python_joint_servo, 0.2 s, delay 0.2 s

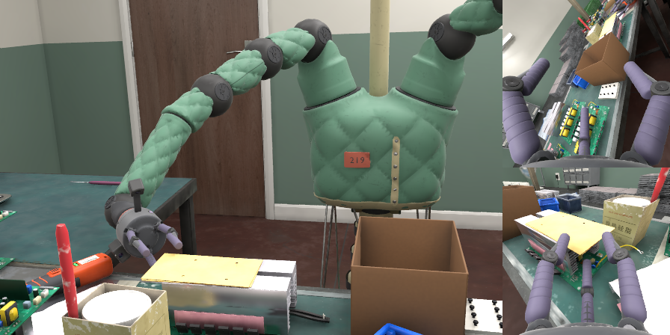R joints 35 89 0 32 86 69 16, 785 -331 847, 76 65 -2, 58 -65 50, 51. L joints 39 43 13 84 72 78 11, 595 296 993, 52 -85 -7, -81 -47 -34, 102. Torso joints 244. Camera 1592 39 1236, -93 -24 -27, -24 97 -4
right.servo_j([0.606, 1.550, -0.004, 0.567, 1.502, 1.204, 0.282])
right.gripper.move(0.051)
left.servo_j([0.679, 0.745, 0.222, 1.458, 1.261, 1.354, 0.188])
left.gripper.move(0.102)
torso.move(0.244)

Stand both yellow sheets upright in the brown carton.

right.servo_j([0.583, 1.639, -0.050, 0.474, 1.512, 1.194, 0.330])
right.gripper.move(0.036)
left.servo_j([0.680, 0.745, 0.222, 1.459, 1.261, 1.356, 0.187])
